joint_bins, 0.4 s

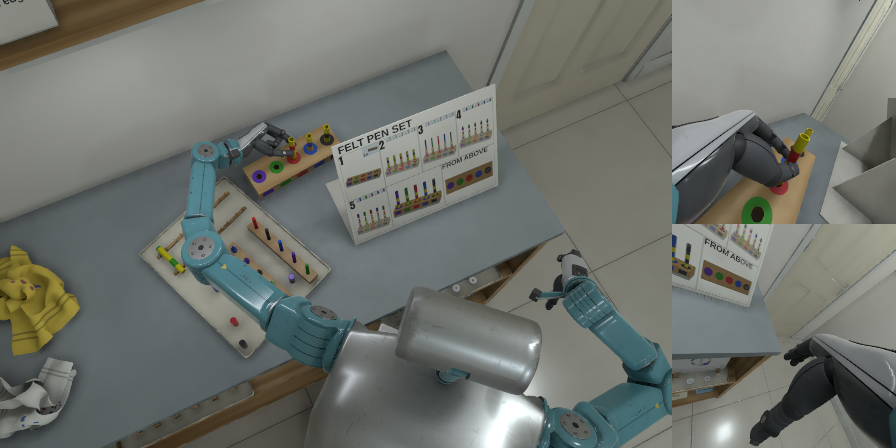R joints 68 43 -39 140 49 -114 64, 463 -193 137, 0 1 -100, 100 0 0, 96, tips 15 -12 123, 21 106 124, 4 106 125. L joints 47 74 -39 54 156 -61 -19, 558 518 96, 21 -88 -42, -97 -23 -1, 3, tips 15 -34 124, 16 -59 125, 7 -44 64. Torso joints 179. Base. Camera -74 121 1384, 35 15 -93, 40 -92 0

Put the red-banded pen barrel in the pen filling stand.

128 128 128 128 128 128 128 255 128 128 128 128 128 128 128 128 128 128 126 126 126 129 128 125 0 128 128 128 128 128 128 128 128 128 128 128 128 128
